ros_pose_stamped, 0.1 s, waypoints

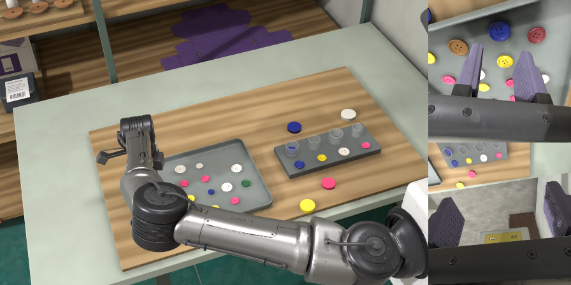R 581 -75 1285, 0 0 -100, 0 -100 0, 94. L 546 535 888, 0 0 -100, 89 -45 0, 37. Base. Camera -402 622 1949, 68 -19 -71, -32 -95 -5
right_pose: {position: {x: 0.5814, y: -0.0746, z: 1.2849}, orientation: {x: -1.000, y: 0.000, z: 0.000, w: 0.000}}
right_gripper: {position: 0.0940}
left_pose: {position: {x: 0.5458, y: 0.5355, z: 0.8883}, orientation: {x: 0.851, y: 0.526, z: -0.003, w: 0.000}}
left_gripper: {position: 0.0373}
base: {forward: 0.0000, left: 0.0000, turn_left: 0.000}

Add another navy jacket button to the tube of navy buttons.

right_pose: {position: {x: 0.5813, y: -0.0747, z: 1.2843}, orientation: {x: -1.000, y: 0.000, z: 0.000, w: 0.000}}
left_pose: {position: {x: 0.5459, y: 0.5425, z: 0.8784}, orientation: {x: 0.857, y: 0.516, z: -0.001, w: 0.000}}
base: {forward: -0.0006, left: 0.0000, turn_left: 0.000}
